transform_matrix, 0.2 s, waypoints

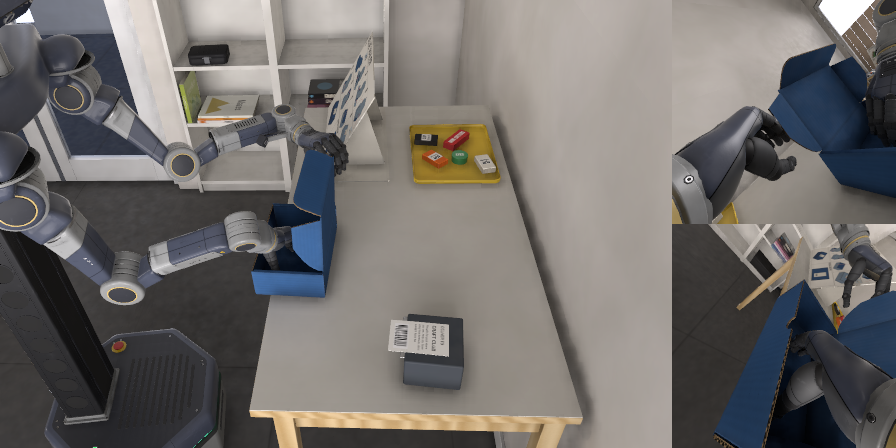R 535 -86 813, 26 -6 -96, 30 95 2, 96, tips 15 -14 122, 21 106 124, 4 107 125, -12 107 122, -28 104 102. L 663 104 930, 39 -66 -64, -33 55 -77, 24, tips 15 -27 124, 20 -65 125, 4 -67 125, -13 -68 121, -27 -70 109. Base. Camera 600 -1073 1768, 4 76 -65, 99 -10 -5
right matrix: -0.918 0.302 0.256 0.535 0.297 0.953 -0.059 -0.086 -0.262 0.022 -0.965 0.813; gripper: 0.096; thumb: 0.015 -0.014 0.122; index: 0.021 0.106 0.124; middle: 0.004 0.107 0.125; ring: -0.012 0.107 0.122; little: -0.028 0.104 0.102
left matrix: -0.857 -0.334 0.392 0.663 -0.515 0.548 -0.659 0.104 0.005 -0.767 -0.642 0.930; gripper: 0.024; thumb: 0.015 -0.027 0.124; index: 0.020 -0.065 0.125; middle: 0.004 -0.067 0.125; ring: -0.013 -0.068 0.121; little: -0.027 -0.070 0.109
base: 0.000 0.000 0.000

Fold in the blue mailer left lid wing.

right matrix: -0.923 0.300 0.242 0.534 0.294 0.954 -0.058 -0.086 -0.249 0.018 -0.968 0.800; gripper: 0.090; thumb: 0.019 -0.005 0.125; index: 0.023 0.103 0.125; middle: 0.004 0.106 0.125
left matrix: -0.829 -0.363 0.425 0.634 -0.559 0.530 -0.638 0.088 0.006 -0.767 -0.642 0.930; gripper: 0.026; index: 0.021 -0.068 0.126; ring: -0.013 -0.068 0.122
base: 0.000 0.000 -0.001
